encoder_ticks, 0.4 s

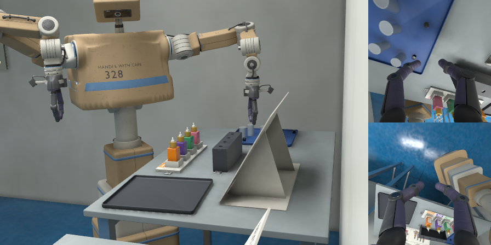R joints 140 54 -123 139 -75 25 14, 269 -325 1071, 0 0 -100, -92 40 0, 23, tips 0 -20 146, 0 20 146. L joints 119 68 -129 109 -75 7 -75, 322 454 960, -1 -1 -100, 92 -38 0, 37, tips 0 27 146, 0 -27 147. Torso joints 555. Base. Camera 1822 -567 1357, -88 41 -21, 43 90 -5
3646,2662,652,3630,1191,2332,2205,23,0,-20,146,0,20,146,3401,2823,584,3283,1193,2124,1199,37,0,27,146,0,-27,147,555,0,0,2048

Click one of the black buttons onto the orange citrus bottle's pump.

3646,2662,652,3630,1191,2332,2206,23,0,-20,146,0,20,146,3290,2820,587,3055,1262,2132,1377,37,0,27,146,0,-27,147,555,0,0,2048
